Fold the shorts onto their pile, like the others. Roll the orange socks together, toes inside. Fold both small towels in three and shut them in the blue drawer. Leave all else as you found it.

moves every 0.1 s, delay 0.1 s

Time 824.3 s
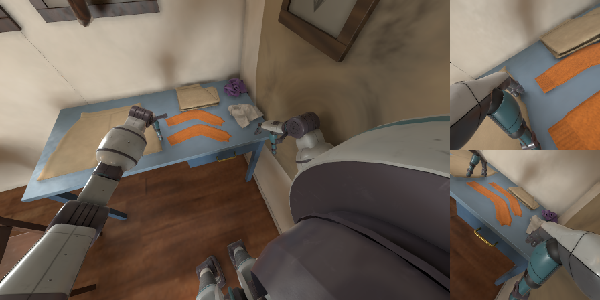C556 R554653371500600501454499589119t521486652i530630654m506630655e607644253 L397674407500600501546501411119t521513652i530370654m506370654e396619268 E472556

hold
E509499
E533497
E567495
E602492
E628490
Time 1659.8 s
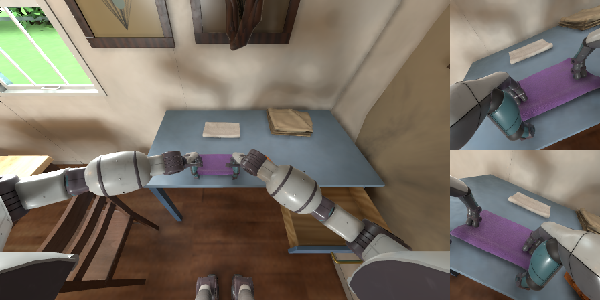C550 R512675364479598493499507600059t521518653i530598654m506598654e616633271 L465675364521598494502493400060t521483653i530402655m506402655e356589286 E500550

R500501488 L501501489
R500501486 L500501488
R500502486 L499501486
R500501485 L499501485
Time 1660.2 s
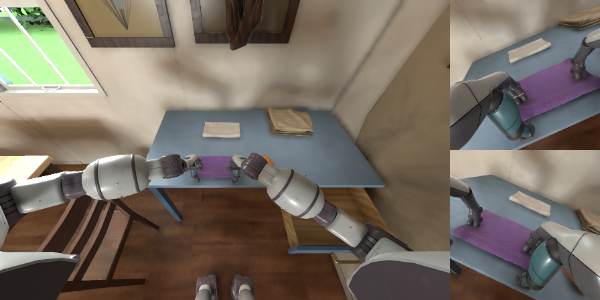C550 R512674359479598493499506600059t521518653i530598654m506599655e617633268 L465675359521598494501494400061t521483653i530402655m506401654e355589284 E500550

R500501485m500499500 L500501485
R500501484 L500501485m500501500
R501501484 L500501485
R500501484 L500501486
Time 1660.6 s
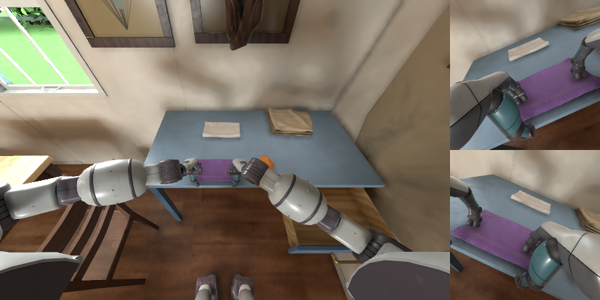C550 R512674353479598493499506600059t521518653i530598654m506598655e619634264 L465675353521598494501494400061t521483653i530402655m506401654e353589281 E500550

R500501485m500499500 L500501486m500502500
R500501486 L500501487
R501501488 L499501488
R501501489 L500501489
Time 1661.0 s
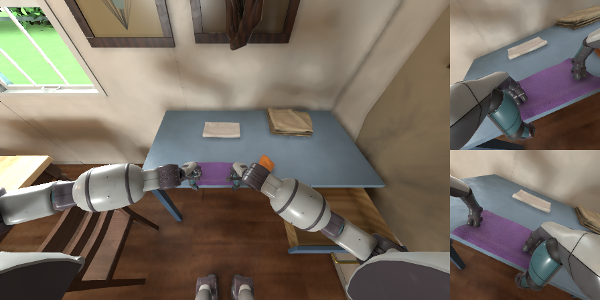C550 R513674347479598493499506600059t521518653i530598654m506598655e620634260 L465675348521598494501494400060t521483653i530402655m506402654e352590278 E500550

R500501491m500498500 L500501491
hold
R500501498
Rm500499500
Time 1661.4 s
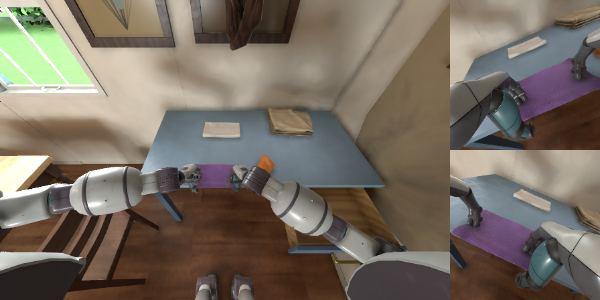C550 R513674345479598493499506600059t521518653i530598654m506598654e621634258 L465675345521598494502494400060t521483653i530402655m506402654e351590276 E500550

hold
hold
R500504497505500500500 L500503496505500500500m501500500
R500507495511500500500m500500501 L500506494511500500500
R500509492515500500500m500501500 L500508491514500500500
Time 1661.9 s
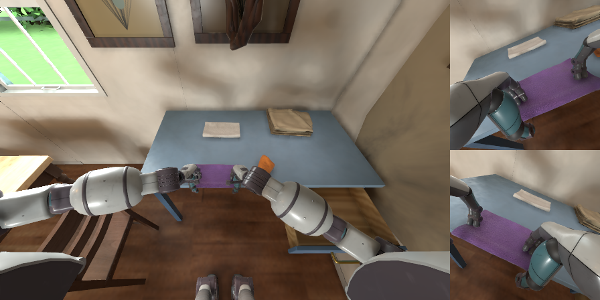C550 R513675344479598495499505600058t521518653i530598654m506597654e621634257 L465675345521598496502496400060t521483653i530402655m506403654e351590275 E500550

R500508491516500500500 L500507492516500500500
R500509492516500500500 L500508492516500500500m499500501
R500510493516500501500e502504469 L500508493517500500500e500514481
R500510494517500501500e500504468 L500508494517500500500
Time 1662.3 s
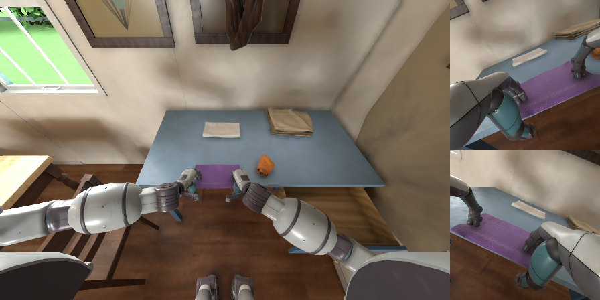C550 R513677343479597516498483599060t521518653i530598654m506599654e623636246 L465677343520597516501516401061t521483653i530402655m507401654e351596268 E500550

R500510494517500500500e497506465 L500509495518500500500t500499500
R500510494519500500500e492508462 L500510495519500500500m500502499
R500511495520501501500t500502500i500499500e489509460 L500510495520500500500t500498500i500502500m500503499
R499511496521501501500t501501500m499500500e485510460 L500510496521500500500t500497500m500502499
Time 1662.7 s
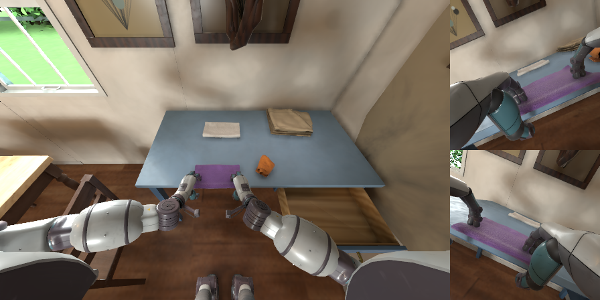C550 R513680342479590539498460592060t521518653i530598654m506600654e622638233 L465680342520590539501540408061t521482653i530402655m506400655e352602261 E500550

R499510497521500501500t501505500i499497500m500498500 L500509498521500500500t501493500i500504500m500503500
R500509498519500500500t500501500i500499500m500499500 L500508499520500500500t500498500i500502500
R500508498517500500500t500504500i500496500m500495500 L501506499518500500500t500497500i500504500m500505500
R500505499515500500500i500495500 L500505499515500500500m500505500
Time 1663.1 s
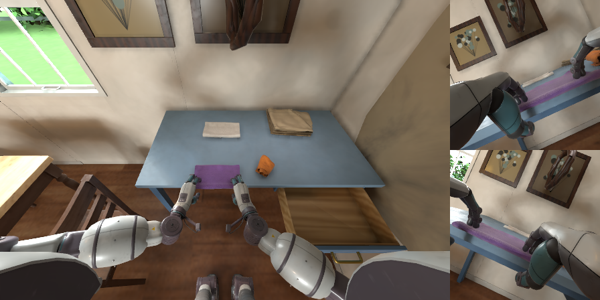C550 R513682342479576562499436577057t522521653i530596654m506600655e616642218 L465682342520576562501563423054t522477653i530405655m506402655e355610255 E500550

R499504499512500501500t500503500m500494500 L500504499512500500500t500496500i500505500m500505500
R500502500510500501500t500503500i500496500m500495500 L500502500510500500500i500505500m500505500
R500502500509500500500t500503500i500496500m500494500 L500501500509500500500t500496500i500505500m500505500
R500500500507500500500i500496500m500491499 L500500501507500500500t500496500i500505500m500505500
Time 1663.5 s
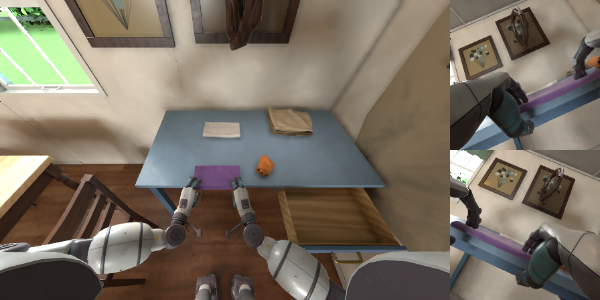C550 R513683342478564574499424565050t522524653i530593654m506596655e612643214 L465683342520564575501576435047t522475653i530409655m506406655e358615252 E500550

R499499500505500500500t500504500i500496500m500493499 L501499500505500500500i500505500m500505500
R499498500i500495500 L500498500t500496500i500506500m500506500
R499498500t500504500i500494500m500494500 L500498500t500496500i500506500m500506500
R500497500t500506500m500491500 L500497500t500496500i500505500m500506500
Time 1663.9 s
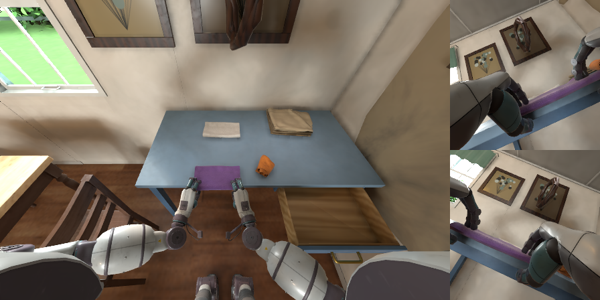C550 R513682342478558579499419559041t522528653i530588655m506590654e612643214 L465682342520558579500581441037t522471653i530415655m506412655e360616252 E500550

R500497500t500509500i500495500m500489500 L500497500t500496500i500505500m500506500
R500498500t500509500i500495500m500494500 L500497500t500496500i500505500m500506500
R500498500t500503500i500494500m500494499 L500497500t499495500i500506500m500507499
R500497500t499502500i500495500m500493499 L500497500i500506500m500507499
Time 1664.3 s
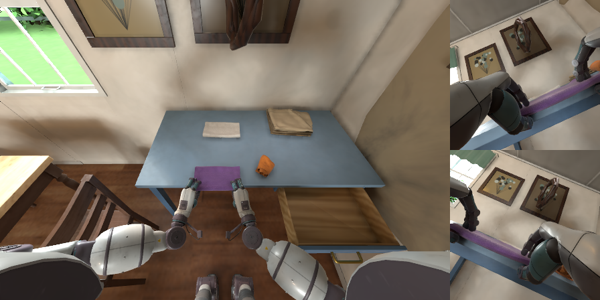C550 R513681342478558579499419559026t522536653i530582655m506582655e612643214 L465681342520558579500581441027t522467653i530421655m506418655e359616252 E500550

R500496500t499502500i500494500 L500497500t500495500i500506499m500507499
R500496499i500494500m500494499 L500496500t500495500i500506500m500506500
R500497499t500504500i500494500m500494499 L500496500t500494499i500504499m500506499
R500498500i500495500m500494500 Lt500493499m500506499
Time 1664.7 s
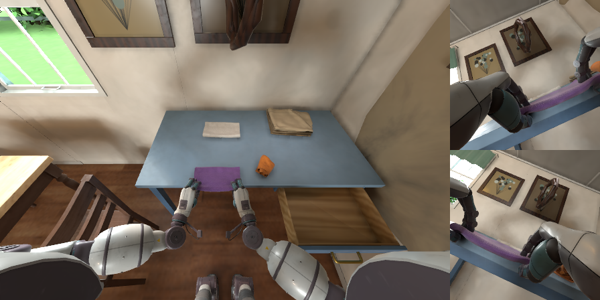C550 R513680342478558579499419559018t521538653i530576655m506578655e613643214 L465680342520558579500581441018t521463654i530426655m506423655e359615252 E500550

Rt500504500m500495500 Lt500496499
Rt500504500 Lt501492498i499506498m500504498
Rt500505500i500496499m500495499 Lt501486496i499510497m500506497
Rt500505500i500493499m500493499 Lt502481494i499513496m500507496
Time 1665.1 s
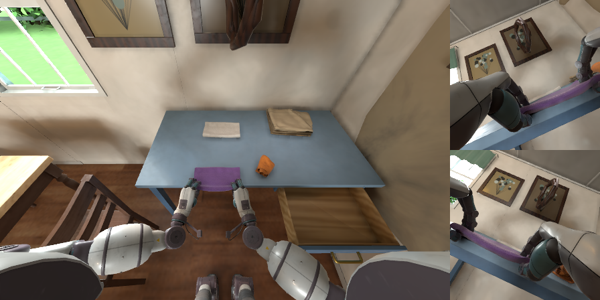C550 R513679342478558579499419559011t521541653i530572655m506573655e613643214 L465679342520558579500581441014t521462654i530428655m506426656e359615252 E500550

Rt500506500m500493499
Rt500502499i500493499m500498498 Lt502483495
Rt500508498m500495498
Rt501514496i499490497m501492497
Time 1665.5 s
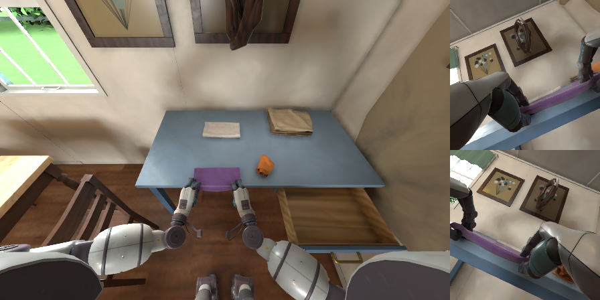C550 R513679342478558579499419559009t521541654i530569656m505572656e613643214 L465679342520558579500581441008t519458653i529432654m505427654e359615252 E500550

Rt502521494i499487495m501490496
Rt502521494m501490496
hold
Ri499486495
hold
Rt502520493
hold
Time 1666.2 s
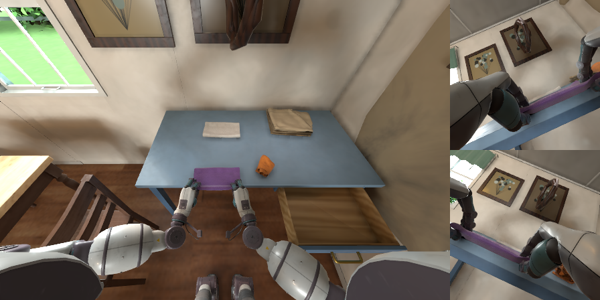C550 R513679342478558579499419559005t521544654i530569656m506571656e613643214 L465679342520558579500581441007t519458653i529432654m505428654e359615252 E500550

hold
R500494503498501501500 L500492503498501500500e495493505
R500485506496502501500 L499483506497501500500e491487506
R499479508495502500500m500490496 L499477508496501500500e489484506
R500478508495501500500 L499478507495501500500m501505499
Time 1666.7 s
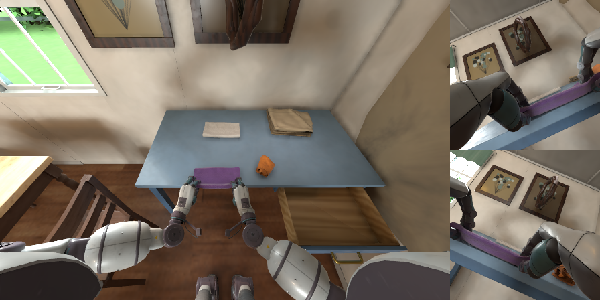C550 R513675343479560577501421561004t522545654i530569656m506570656e612643213 L465675343521560577500579439007t519458653i529432654m505428654e357613253 E500550

R500479505495500500500 L500479505495500499500
R501478504495500500500 L499478505495500500500
R501478503495500500500e509496510 L500479503495500500500t503484495i500510496m500505498
R501478503495500500500 L500479502495500500500
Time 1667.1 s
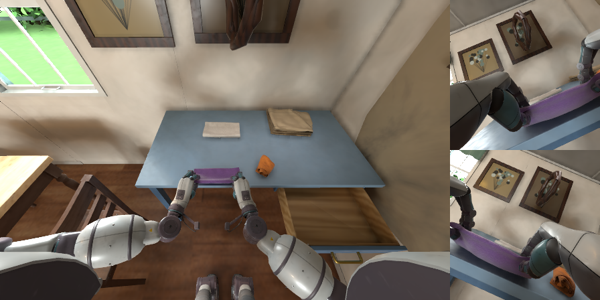C550 R513667345480565573501426567004t521545654i530569656m505569656e612643214 L465666346521565573500575433007t520458653i529432654m506429654e353607254 E500550

R501479502495500500500 L500479501494500500500
R501480500494500500500 L500479501494500500500
R502479499494500500500 L501479499494500500500
R502478498494500500500 L501479497494500500500e493487505
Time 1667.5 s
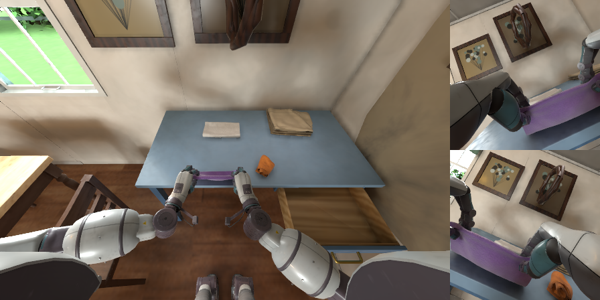C550 R513660346480570568501430572004t521545654i530569656m505569656e616642218 L465659346521570568500570428007t520458653i530433654m506429654e350602255 E500550

R503479497494500500500 L502479497494500500500e493486506
R503480497494500500500 L502480497494500500500e494487505
R503479496494500500500 L502479496494500500500e495488504
R503480494494500500500 L502480494494500500500
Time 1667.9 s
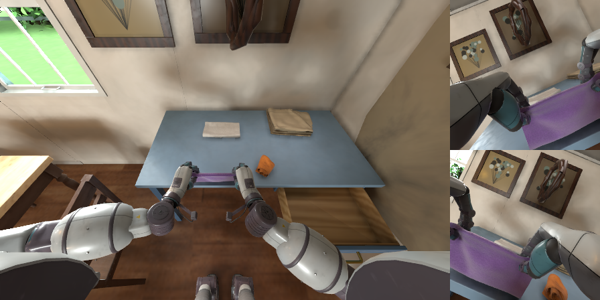C550 R514650344479576562501437578004t521544654i530569656m505569656e620640224 L466650344521576562500563422007t520458653i530433654m506429654e348597257 E500550

R504479493494500500500 L502480493494500500500
R504481493494500500500e509494514 L503480493494500500500
R502488495e507495511 L502488495
R501495498498500500500e503498505
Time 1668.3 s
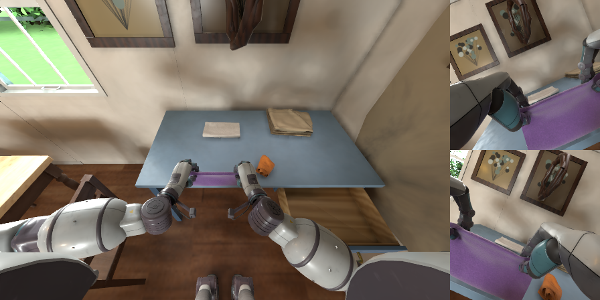C550 R515643341479581555501444583004t522544654i530569656m505569656e623637228 L467642341521581555500556417007t520458653i530433654m506430654e346593258 E500550

hold
L499500500
hold
hold
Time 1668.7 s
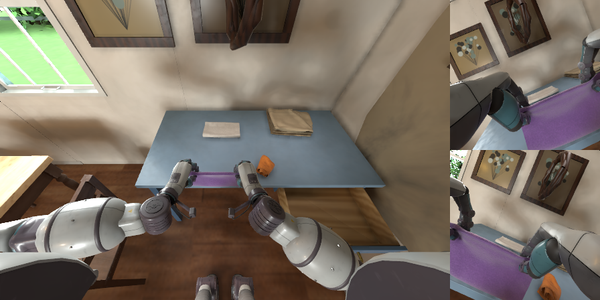C550 R515642341479581555501444583004t522544654i530569656m505569656e624637229 L467642341521581555500556417007t520458653i530433654m506430654e346593258 E500550

hold
hold
hold
hold
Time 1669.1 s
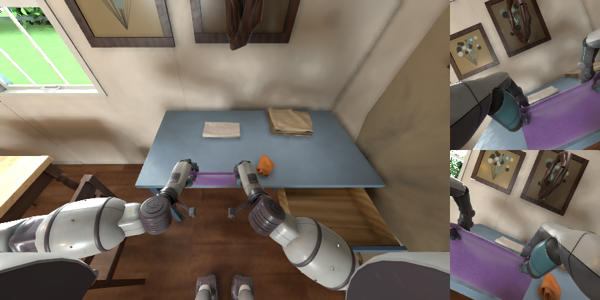C550 R515642341479581555501444583004t522544654i530569656m505569656e624637229 L467642341521581555500556417007t520458653i530433654m506430654e346593258 E500550

hold
hold
hold
hold
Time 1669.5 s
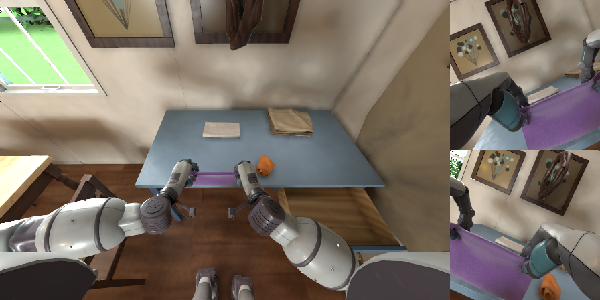C550 R515642341479581555501444583004t522544654i530569656m505569656e624637229 L467642341521581555500556417007t520458653i530433654m506430654e346593258 E500550

hold
hold
B500500493
B500500481
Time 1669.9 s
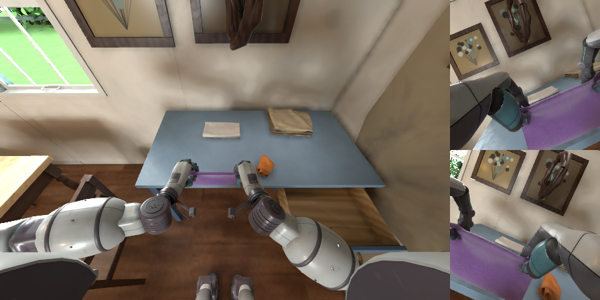C550 R515642341479581555501444583004t522544654i530569656m505569656e624637229 L467642341521581555500556417007t520458653i530433654m506430654e346593258 E500550

B500500465
B500500450
B500500438
B500500429
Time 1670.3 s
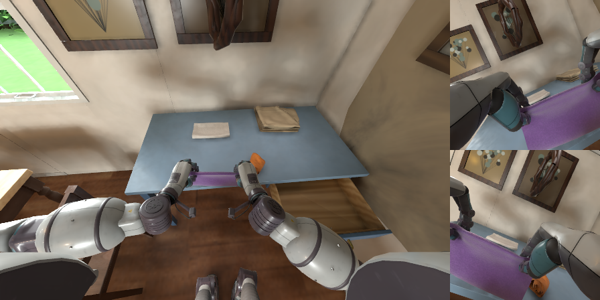C550 R515642341479581555501444583004t521544654i530569656m505569656e624637232 L467642341521581555500556417007t520458653i530433654m506430654e345593255 E500550

B500500424
B500500421
B500500422
B500500427
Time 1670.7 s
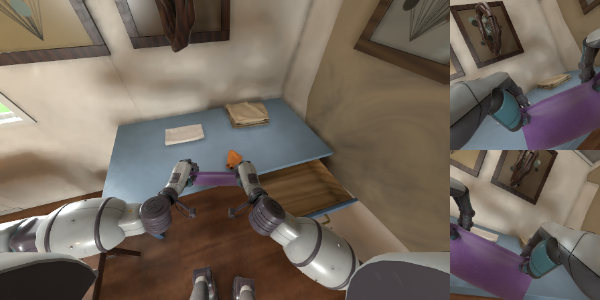C550 R515642341479581555501444583004t521544654i530569656m505569656e624637233 L467642341521581555500556417007t521458653i530433654m506430654e345593254 E500550

B500500436
B500500447
B500500460
B500500475
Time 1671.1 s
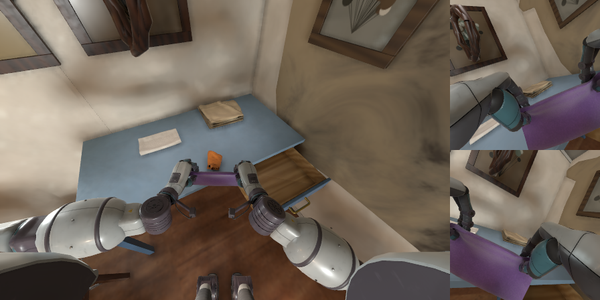C550 R515642341479581555501444583004t521544654i530569656m505569656e624637229 L467642341521581555500556417007t521458653i530433654m506430654e346593258 E500550

hold
hold
hold
hold
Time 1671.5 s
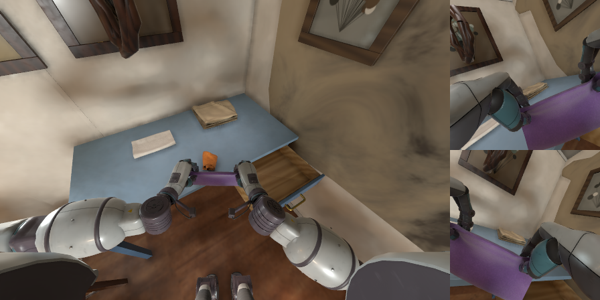C550 R515642341479581555501444583004t521544654i530569656m505569656e624637229 L467642341521581555500556417007t521458653i530433654m506430654e346593258 E500550

hold
R516500509500497500500 L516500504500498500500
R531500518500494499500 L532501508500495500500
R542501524500493500500e549457512 L542502511500493500500e542547531
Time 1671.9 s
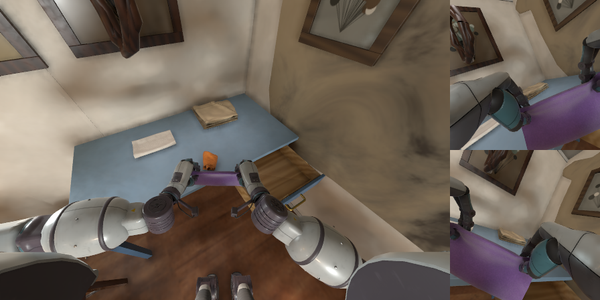C549 R519642343478581554499444583004t521544654i530569656m505569656e627635230 L471642342520581555502556417007t521458653i530433654m506430654e348595260 E500550

R543502525500493501500e546455511 L542502512500493501500
R541501525500493501500 L540501512500493501500
R538501524500493500500 L539502511500493500500
R537501524500493500500 L538502511500493500500e551536523
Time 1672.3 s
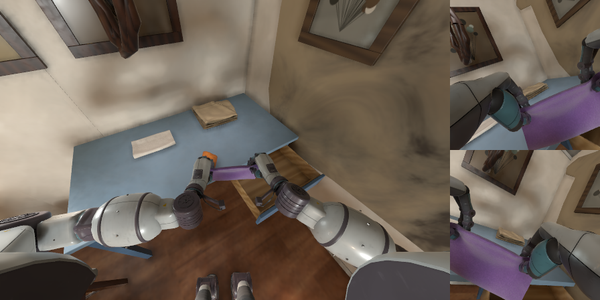C550 R532643351474581552492444583004t521544654i530569656m505569656e643619233 L484643346515581557508556418007t521458653i530433654m506430654e364613271 E500550

R538503525500493500500 L538503512500493500500e551532523
R538503527500493500500 L538503513500493501500e552528522
R537504527500492500500 L538504514500492501500e553526519
R537503530500492501500 L539503515501492500500e556523518
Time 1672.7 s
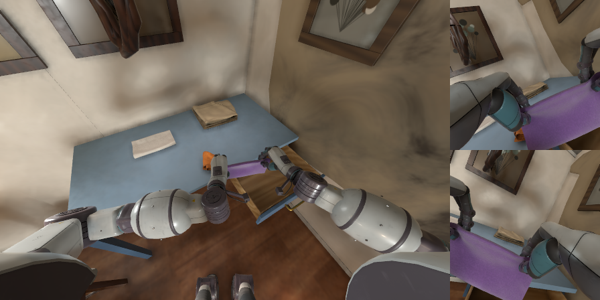C550 R547644360469581549483444581004t521544654i530569656m505569656e655604237 L500644351510581557517556419007t520458653i530433654m506430654e385626280 E500550

R538505531500491501500 L541505516500492500500e559522517
R540509533500491501500 L543508517500491500500e563521516
R541509537500490500500 L545508519500490500500e565517515
R540511537500490500500 L545510519500490500500e564512512
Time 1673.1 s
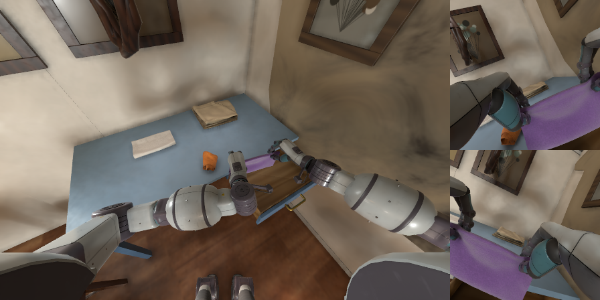C550 R563647374462581545473444578004t522544654i530569656m505569656e661592243 L518646359502581558528556422007t520458653i530433654m506430654e408635287 E500550

R538511536500490500500 L543512519500491500500e561509510
R534513532500491500500 L538514518500492500500e554506507
R529514529500493500500 L532515516501493500500e547504505
R521514523500495500500 L524515513501494500500e535502502
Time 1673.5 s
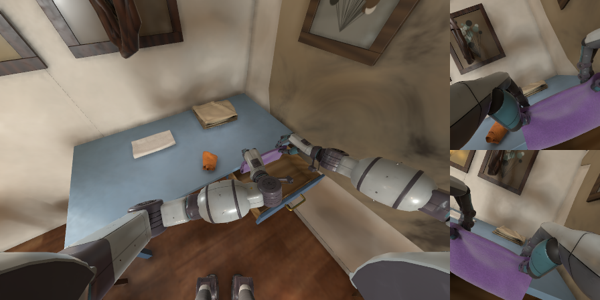C550 R575651386457581540464444574004t522544654i530569656m505568655e662583255 L532651365495581558536556425007t519458653i530433654m506430654e433639291 E500550

R513517516499496500500 L515517509e523502500
R506517509e493511509 L506518506500499500500e509503497
R501518505e492516503 L500519503e501503496
R498520502e492517501 L497521502500500499500e498503495
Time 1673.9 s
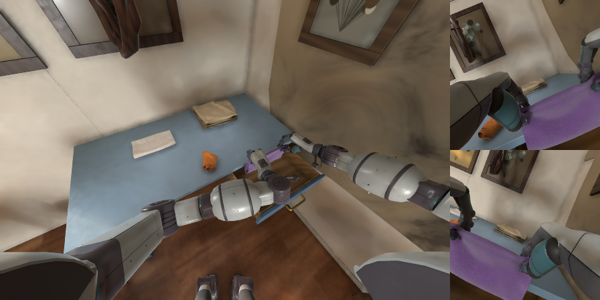C550 R581659394454581537459444572004t522544654i530569656m505568655e660584262 L540658370491581558540556428007t519458653i530433654m506430654e444640291 E500550

R499520502e492516502 L497522501e497503495
R499525502e491517502 L498525502
R499527502e490519502 L498527502
R499527503e488520502 L498527502
